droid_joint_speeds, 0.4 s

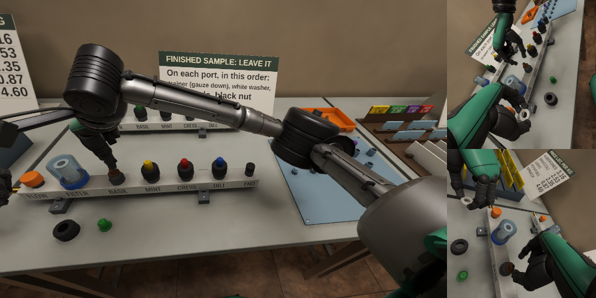R joints 83 13 -68 104 51 -86 46, 466 117 120, 0 0 -100, 82 57 0, 13, tips 15 27 124, 15 66 126, 7 43 74, -10 40 66, -22 39 59. L joints 125 93 -108 120 113 -66 -34, 416 296 116, 0 -1 -100, -54 84 -1, 18, tips 15 -29 124, 24 -63 125, 6 -62 125, -10 -42 57, -22 -41 52. Torso joints 220. Base. Head -19 36. Camera 150 -28 408, 67 -26 -69, -32 -95 5

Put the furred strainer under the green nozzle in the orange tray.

[-0.10, 0.03, -0.08, 0.03, -0.11, 0.08, 0.03, 0.86, 0.000, 0.000, 0.000, 0.000, 0.000, 0.000, 0.000, 0.000, 0.000, 0.000, 0.000, 0.000, 0.000, 0.000, 0.000, 0.00, 0.00, 0.00, 0.00, 0.00, 0.00, 0.00, 0.96, 0.000, 0.000, 0.000, 0.000, 0.000, 0.000, 0.000, 0.000, 0.000, 0.000, 0.000, 0.000, 0.000, 0.000, 0.000, 0.000, 0.000, 0.000, 0.000, 0.00, 0.00]
